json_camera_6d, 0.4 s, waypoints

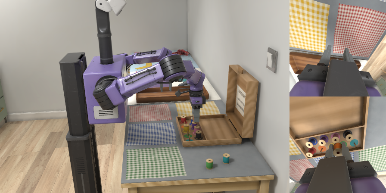R 257 109 1614, 5 94 34, 1 34 -94, 27. L 128 -44 1934, 6 94 34, -100 5 2, 42. Base. Camera 762, -5 -94 -34
{"right": {"position": [0.257, 0.109, 1.614], "rotation": [0.999, -0.052, -0.010, 0.008, 0.338, -0.941], "gripper": 0.027}, "left": {"position": [0.128, -0.044, 1.934], "rotation": [0.004, 0.342, -0.940, -0.998, 0.054, 0.016], "gripper": 0.042}, "base": [0.000, 0.000, 0.000]}

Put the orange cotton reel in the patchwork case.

{"right": {"position": [0.213, 0.088, 1.696], "rotation": [0.999, -0.050, -0.009, 0.009, 0.342, -0.940], "gripper": 0.021}, "left": {"position": [0.128, -0.045, 1.934], "rotation": [0.004, 0.342, -0.940, -0.998, 0.055, 0.016], "gripper": 0.042}, "base": [0.000, 0.000, -0.001]}
